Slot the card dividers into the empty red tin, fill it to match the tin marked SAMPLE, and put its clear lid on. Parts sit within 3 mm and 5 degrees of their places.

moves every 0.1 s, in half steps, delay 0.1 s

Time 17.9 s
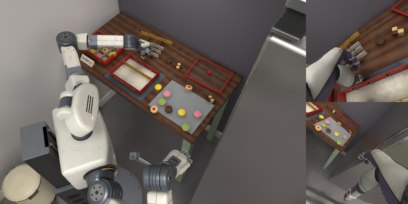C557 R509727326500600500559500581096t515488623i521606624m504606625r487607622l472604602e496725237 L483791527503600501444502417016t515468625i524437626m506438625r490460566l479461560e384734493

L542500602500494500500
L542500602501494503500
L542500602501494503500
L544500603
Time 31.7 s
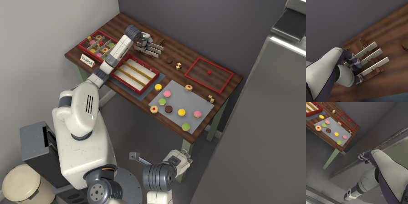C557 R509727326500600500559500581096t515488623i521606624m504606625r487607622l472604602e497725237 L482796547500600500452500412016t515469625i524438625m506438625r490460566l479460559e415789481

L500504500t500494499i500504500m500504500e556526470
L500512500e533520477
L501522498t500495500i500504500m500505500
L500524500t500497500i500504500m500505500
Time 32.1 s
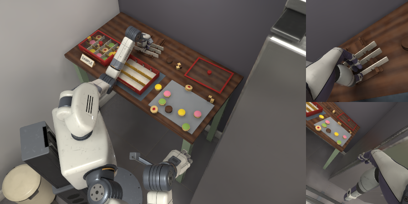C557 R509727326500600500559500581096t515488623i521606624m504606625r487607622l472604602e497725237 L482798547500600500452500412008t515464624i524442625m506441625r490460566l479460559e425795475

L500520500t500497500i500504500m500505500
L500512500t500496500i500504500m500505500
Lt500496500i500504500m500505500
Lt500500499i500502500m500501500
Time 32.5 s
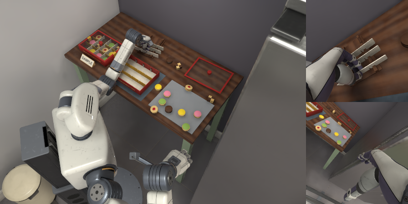C557 R509727326500600500559500581096t515488623i521606624m504606625r487607622l472604602e497725237 L482801547500600500452500412000t515461624i524446625m506447626r490460566l479460559e425797474

Lt500496498i499501499m500502498
L500500500t501491496i499503498m500504497r500500497l500500498
L500494500t501488496i499503498
L500482500t501490497m499505498r500500497l500500497
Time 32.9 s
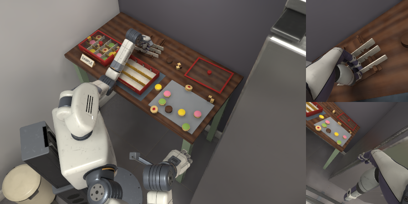C557 R509727326500600500559500581096t515488623i521606624m504606625r487607622l472604602e497725237 L482801547500600500452500412000t515460623i524447625m507447625r490460564l479460558e424797474

L501470498500498500500i499504499r500500497
L497454495500492500500r500500497l501499498
L491444489500482500500r500500497l501499498
L478448472502462501500r500500497l500499498
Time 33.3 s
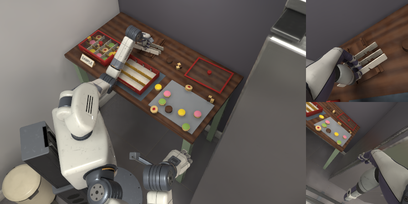C557 R509727326500600500559500581096t515488623i521606624m504606625r487607622l472604602e497725237 L482794546500600500456500410000t515460624i524447625m506447625r491460561l479460555e426795476

L464462455504446501500
L456478441504438501500r499499498l500500498
L456490441502438501500
L463496452502448501500m500505497r500499498l500499498e530524468
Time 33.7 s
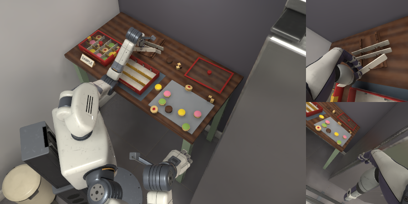C557 R509727326500600500559500581096t515488623i521606624m504606625r487607622l472604602e497725237 L474786537500600503493503400000t515460624i524447625m506447625r490459558l479459553e427796474

L469500460502458501500e577532439
L501502503500500500500
Lr499498499
hold
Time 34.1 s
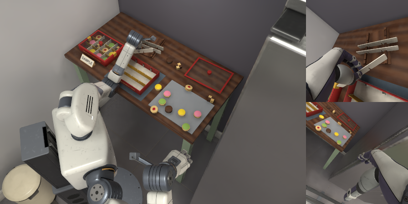C557 R509727326500600500559500581096t515488623i521606624m504606625r487607622l472604602e497725237 L471786533500600504506504400000t515460624i524447625m506447625r490459556l478458551e429798471

L500502500
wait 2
Le479492514
Le448478531
Le429466542
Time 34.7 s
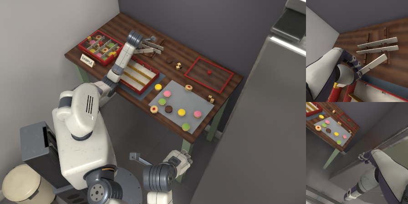C557 R509727326500600500559500581096t515488623i521606624m504606625r487607622l472604602e497725237 L471786533499600504506504400000t515460624i524447625m506447625r490457556l478458551e427798472

Le429458544
Le432452541
Le434444539
Le439438537
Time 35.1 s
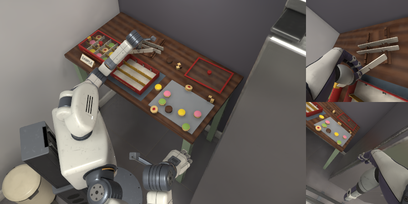C557 R509726326500600500559500581096t515488623i521606624m504606625r487607622l472604602e497725237 L471786533499600504506504400000t515460624i524447625m506447625r490457556l478458551e413789481

Le442434536
Le447426533
Le450420530
Le456416525
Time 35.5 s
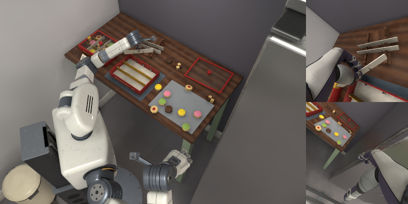C557 R509727326500600500559500581096t515488623i521606624m504606625r487607622l472604602e497725237 L471786533499600504506504400000t515460624i524447625m506447625r490457556l478458551e400775489

Le461408523
Le470404520
Le479428512
hold
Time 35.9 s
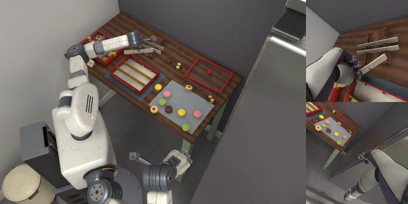C557 R509727326500600500559500581096t515488623i521606624m504606625r487607622l472604602e497725237 L471786533499600504506504400000t515460624i524447625m506447625r490457556l478458551e392756494

hold
hold
hold
L496500492500518500500e487534489
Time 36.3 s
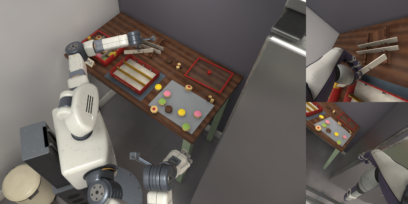C557 R509727326500600500559500581096t515488623i521606624m504606625r487607622l472604602e497725237 L471786533499600504506504400000t515460624i524447625m506447625r490457556l478458551e391752495

L492500487500536500500
L486502485500546500500
L484500484501554498500
L482500479501560498500
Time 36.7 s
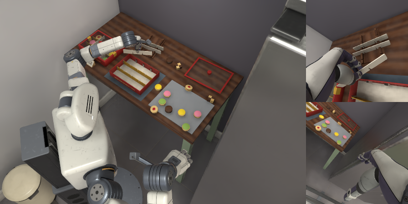C557 R509727326500600500559500581096t515488623i521606624m504606625r487607622l472604602e497725237 L470786531501600504480504402000t515460624i524447625m506447625r490457556l478458551e387762491

L480500477501564498500
L482500479501566498500
L482502479500566500500
L484502478500566500500
